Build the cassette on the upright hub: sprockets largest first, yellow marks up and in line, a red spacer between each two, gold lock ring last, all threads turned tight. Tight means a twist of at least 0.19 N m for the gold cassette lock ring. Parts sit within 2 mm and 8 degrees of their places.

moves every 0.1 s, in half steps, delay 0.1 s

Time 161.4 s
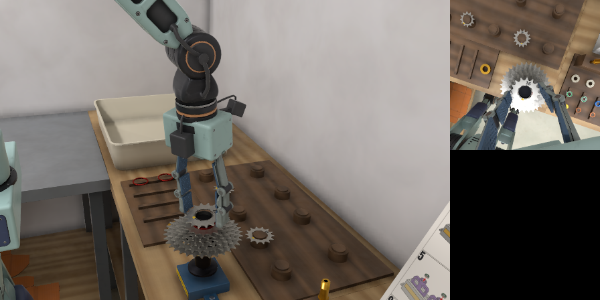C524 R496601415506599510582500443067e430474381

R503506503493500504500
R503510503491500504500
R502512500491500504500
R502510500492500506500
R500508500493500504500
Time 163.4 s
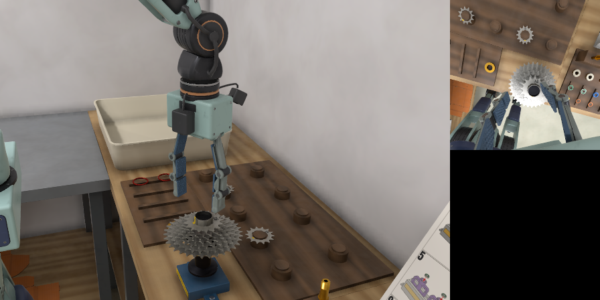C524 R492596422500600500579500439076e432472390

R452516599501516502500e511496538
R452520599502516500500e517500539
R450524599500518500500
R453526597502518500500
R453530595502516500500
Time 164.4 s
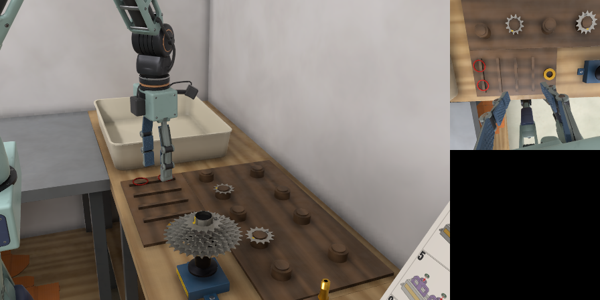C524 R467610473500600500557500418076e442475419

R454540593502516500500
R454544592502516499500
R455550590502518499500
R459552580502516500500
R473546557502512500500
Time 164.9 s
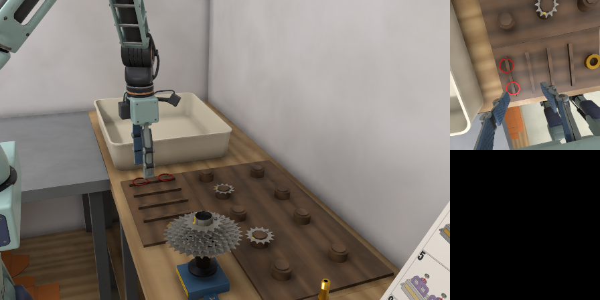C524 R453623501500600500541500409076e448484442

R486536530500508498500
R495520513
R499506504
R500500500502500500500
hold
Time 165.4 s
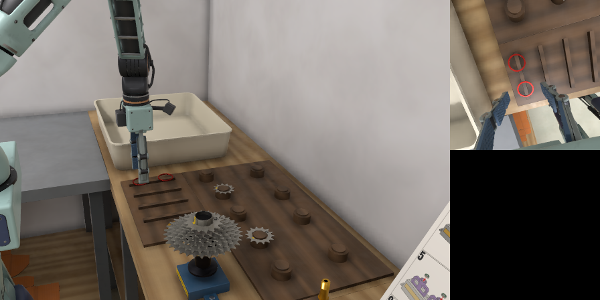C524 R450630507500600499536499407076e448491453

R500500500502500500473
R500504498
R500508498e508506500
R500510498
R500512498
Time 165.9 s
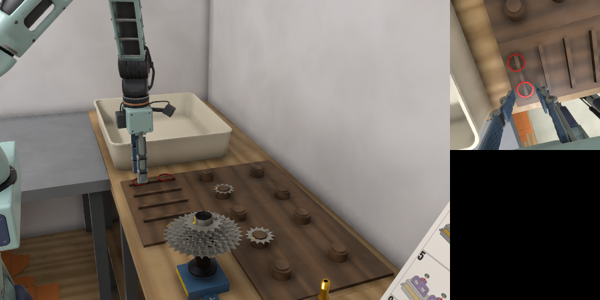C524 R450631507500600500536500407050e449491452

R500514498
R500516500
hold
hold
R500500500
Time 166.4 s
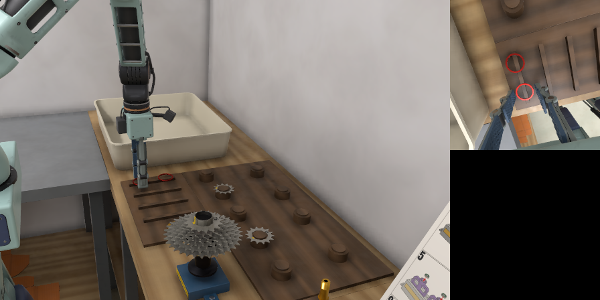C524 R450634506500600500536500407049e450493454

hold
R500500500500500500486
R500500500
hold
hold
R500498500
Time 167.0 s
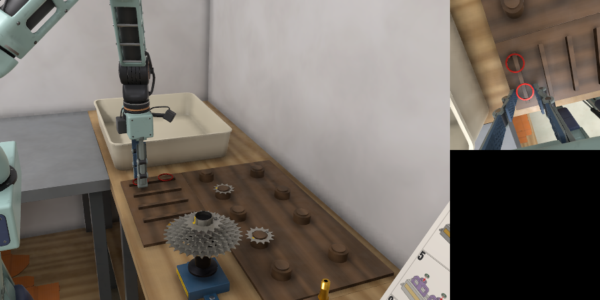C524 R450634506500600500536500407041e450493454

R500490500500500500492
R501480494
R513464472
R525452449500500498500
R534450430
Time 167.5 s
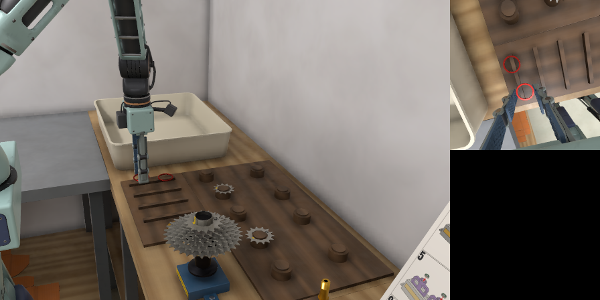C524 R452628502500600501536501407041e449489450

R538452423500500498500
R539454419500500498500
R540456417499500498500e478464422
R540458417499500498500e475468426
R540460417499500498500e468470432
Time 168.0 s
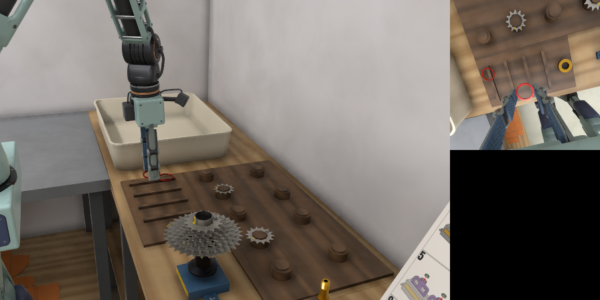C524 R463615481503600502536501407041e443477429

R540462415499500498500e462472437
R540462415500500498500e459474442
R542462416500500498500e457476450
R542466416499500498500e457480456
R540468417499500498500e457484464
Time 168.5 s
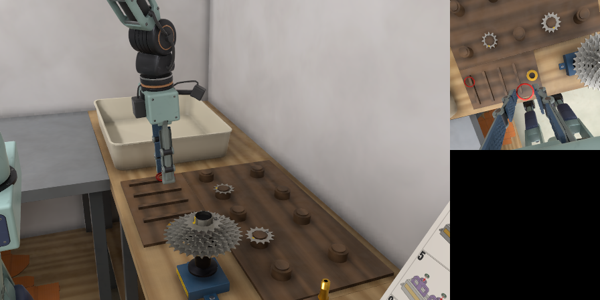C524 R474604457506600503537501407041e432469412

R540468413501500496500e458486471
R542472414e465490475
R542474414499500498500e474494479
R543478412499500498500e481496479
R541484411499500496500e492500475
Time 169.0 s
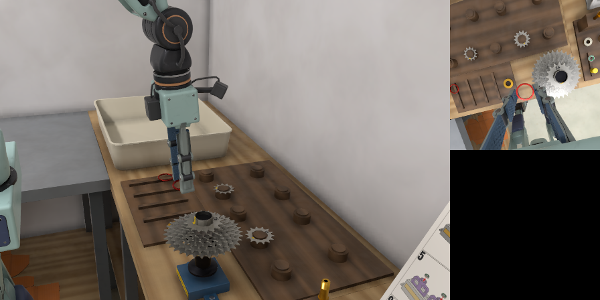C524 R486596434508600505537501407041e422466403

R542498414501500496500e506504468
R538512425e519510468
R524522453499500498500e521512474
R512524478
R501514494
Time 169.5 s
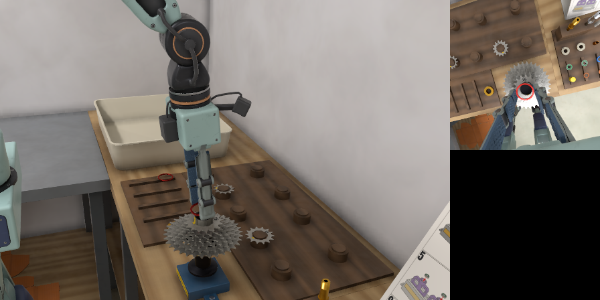C524 R495598415510599505537501407041e425468395

hold
R500500502
hold
hold
R500504500
